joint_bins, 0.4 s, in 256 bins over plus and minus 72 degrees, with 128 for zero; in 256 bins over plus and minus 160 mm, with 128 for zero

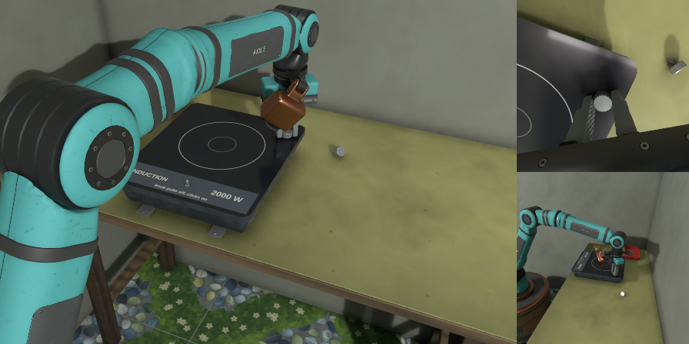R joints -16 25 75 0 80 141, 868 234 77, 0 0 -100, 82 -57 0, 23. Base. Camera 175 -365 639, 57 56 -59, 71 -70 1

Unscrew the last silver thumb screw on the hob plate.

128 128 128 128 128 50 0 128 128 128
